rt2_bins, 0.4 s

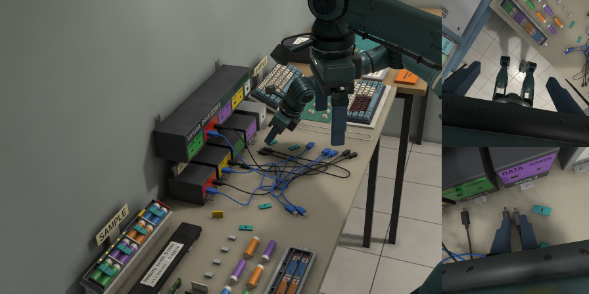R 476 -544 54, 43 -26 -87, -52 -85 0, 17. L 454 102 466, 0 0 -100, 0 -100 0, 110. Base. Camera 650 893 915, -1 -85 -52, -100 6 -7

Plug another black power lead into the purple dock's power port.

0 117 133 111 130 129 126 216 128 128 128 128 128 128 0 128 128 128
